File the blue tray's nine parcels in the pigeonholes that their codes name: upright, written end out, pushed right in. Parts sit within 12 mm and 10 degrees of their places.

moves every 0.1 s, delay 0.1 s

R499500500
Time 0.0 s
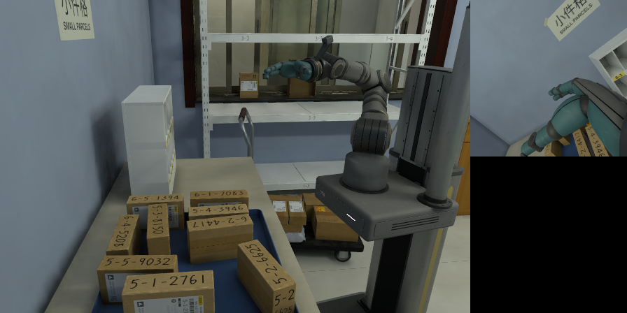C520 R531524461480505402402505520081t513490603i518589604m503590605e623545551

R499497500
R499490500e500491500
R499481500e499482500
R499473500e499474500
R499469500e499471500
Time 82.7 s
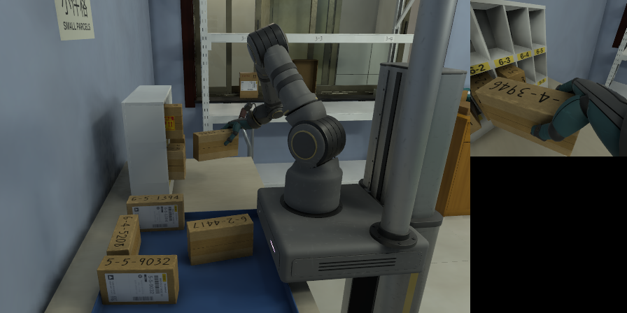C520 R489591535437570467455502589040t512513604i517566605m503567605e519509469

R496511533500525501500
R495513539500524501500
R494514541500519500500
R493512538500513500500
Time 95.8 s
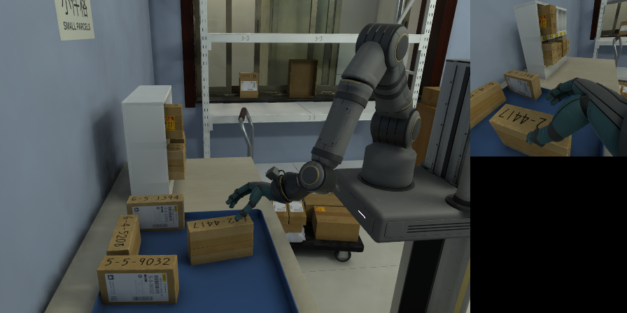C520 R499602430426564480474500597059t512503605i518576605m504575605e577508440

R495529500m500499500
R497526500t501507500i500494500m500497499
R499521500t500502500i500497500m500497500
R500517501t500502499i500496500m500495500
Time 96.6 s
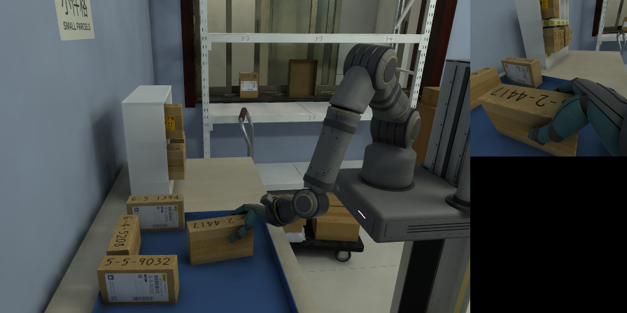C520 R497616430426564480474500597046t513508604i518567605m504567605e570518433

Rt500511499i500494499m500498499
Rt501520497i499488498m500495498
Rt501526495i499484497m500492498
hold
Rt501525495i499483497m500491499
hold
R500494501
R500483501
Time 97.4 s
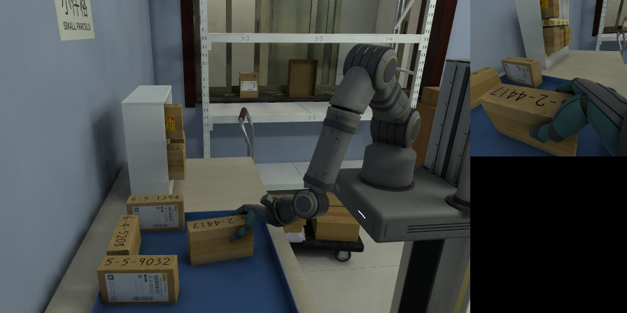C520 R497616430426564480474500597042t512511604i517565605m503565605e570518434

R499469501
R499455501
R499448506
R498448516
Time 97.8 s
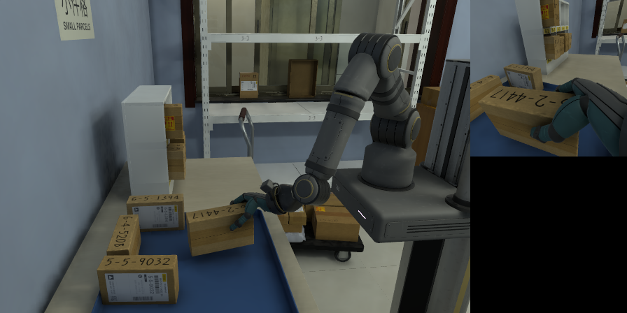C520 R497606430426564480474500597042t511511604i517565605m503565605e573513437

R498453531
R497460546500501501500
R497467556500501502500
R497473562500501503500t504526495
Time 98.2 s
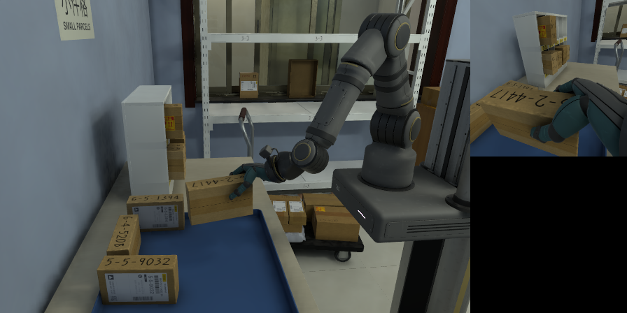C520 R496589443426564480474500597042t511511604i517565605m503565605e582501451

R498477564499501503500
R498480565499502503500
R498480566499503503500
R497480566500503503500
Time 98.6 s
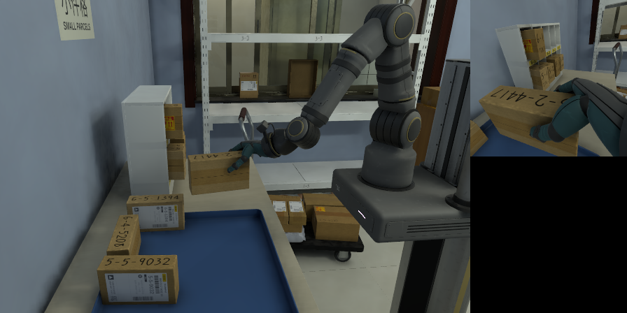C520 R495582464423561481476500597041t512511604i517565605m503565605e588496461

R496479565500504503500
R495479565500504503500
R495479564499505503500
R494478564499505502500
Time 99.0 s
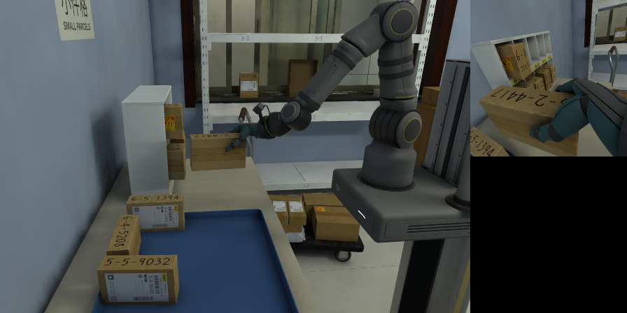C520 R494575486421559484480500598041t512511604i517565605m503565605e593495468

R494478564499505502500
R494478564499505502500
R494478564500505502500
R493479562500505502500
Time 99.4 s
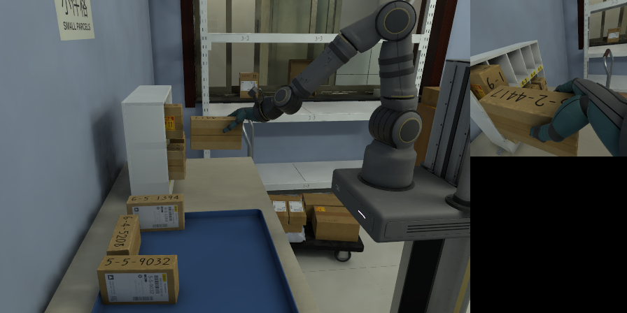C520 R492569505419557487485501599041t512511604i517565605m503565605e594495470

R493481554500504501500
R493485543
R495490529
R497495516
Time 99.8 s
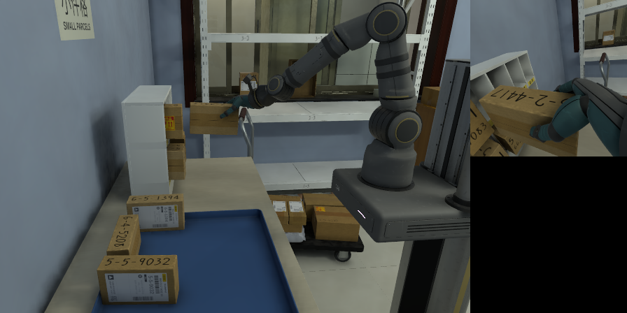C520 R489563522418556490488501599041t512511604i517565605m503565605e591495472

hold
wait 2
Rt502525494i500484496
hold
R500499499
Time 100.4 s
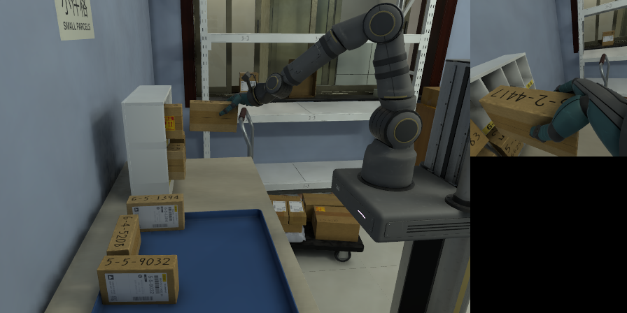C520 R489562525418556490489501599041t512511604i517565605m503565605e590496473

R499499498
hold
hold
hold
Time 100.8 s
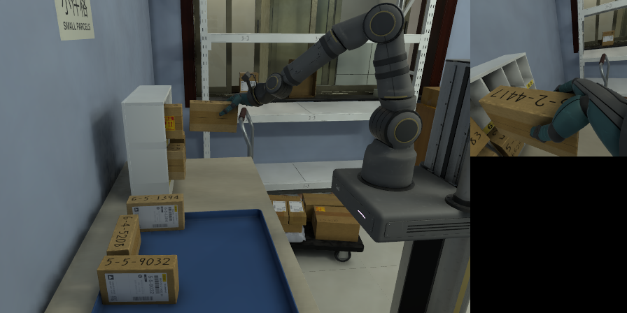C520 R489562524418556490489501599041t512511604i517565605m503565605e590495472

hold
R493499500499501500500
R485498499499501499500
R472498497
R464498496
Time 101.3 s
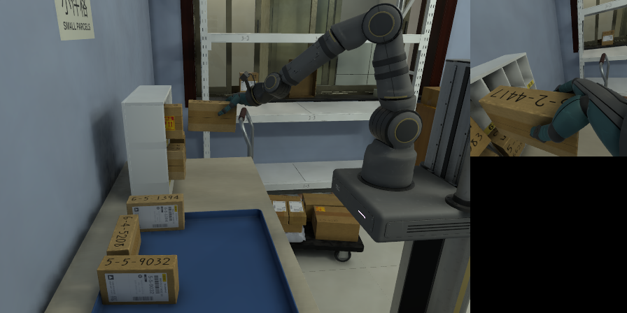C520 R486562524418557491490501599041t512511604i517565605m503565605e586496471

R458499496
R457499496
R456499498500501500500
R456499499
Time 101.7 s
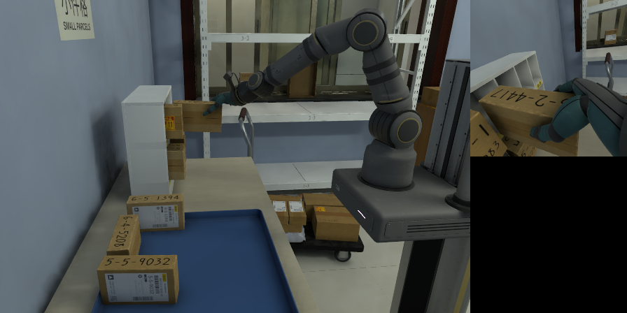C520 R472562523419557491490502599041t512511604i517565605m503565605e573502466

R456498498
R457498497e460538475
R460498496
R465499496
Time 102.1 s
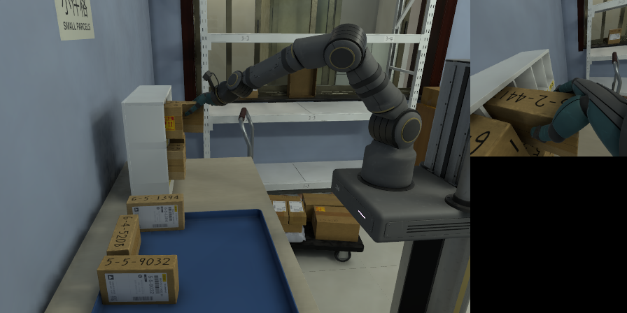C520 R459562523419558491490502600041t512511604i517565605m503565605e562511458

R473500497
R481501498
hold
hold
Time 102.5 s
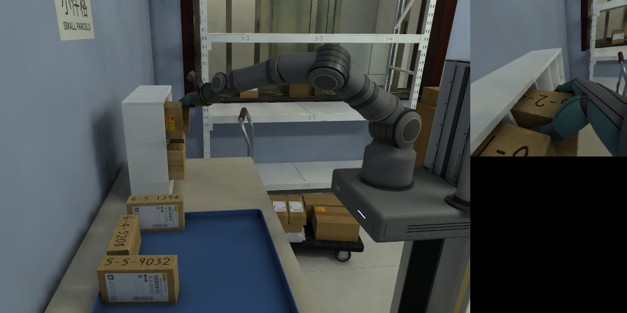C520 R449562521419558491490502600041t512511604i517565605m503565605e554522455

hold
R499500500
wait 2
R499500500500499500500t502513498i500492499m500496499
R499498500t499500500i500499500m500499500
R499496500t500499500i500501500m500501500
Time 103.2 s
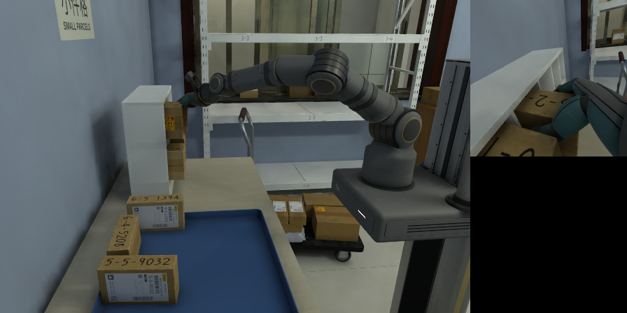C520 R448562521419557491491502600042t512511604i517565605m503565605e553523455

R499494500t500499500i500502500m500502500
Rt501500500i500503500m500503500
Rt501499500i501503500m500503500
Rt501495500i501508500m500506500
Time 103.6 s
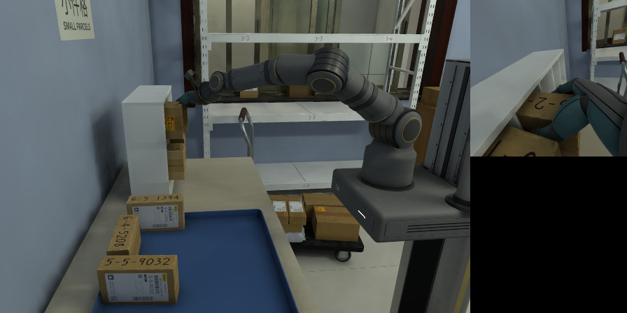C520 R448561521419557491490502599047t511508604i516567605m503568605e553522455

Rt502495500i501507500
Ri501504500
Rt502498500i501500500
Rt501499500
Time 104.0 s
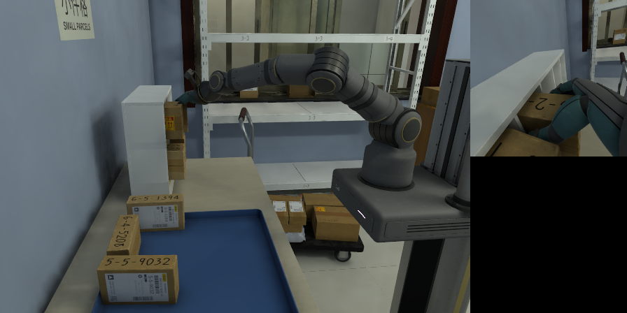C520 R448561521419557491490502599058t513503604i518574605m503573605e553522455

Rt501500500
R501499501t501501500
hold
Rt500501500
Rt499501500
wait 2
R511499502
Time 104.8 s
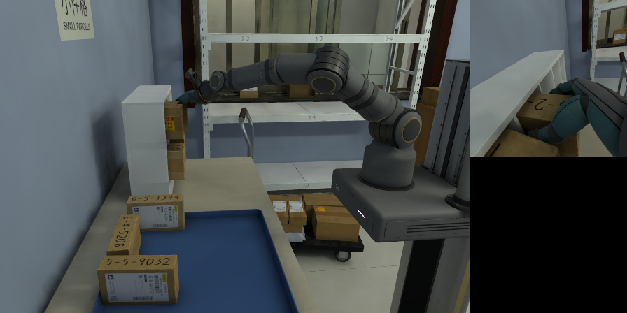C520 R448561521419557491490502599056t513504604i518573605m503574605e554522455

R524498503t500501500
R541498505
R551499506
R553501506
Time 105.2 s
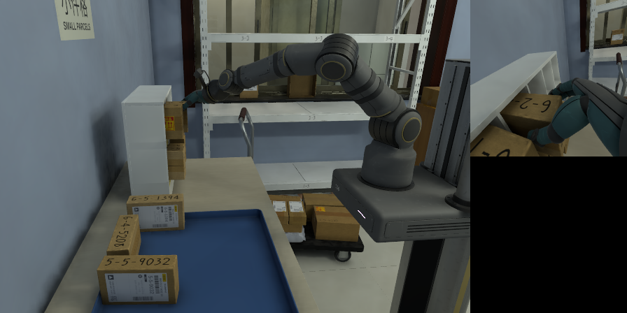C520 R457560522418557491490502599056t513505604i518573605m503574605e559515456

R549503504500499499500
R536506496500494499500
R521506488500487499500
R504505481500481500500
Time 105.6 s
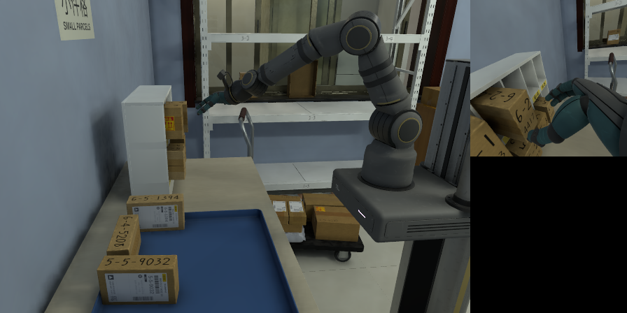C520 R472562523419558488487502599056t513505604i518573605m503574605e574501467

R490503478500478500500
R479501482500483501500
R472500488
R471500494499496500500
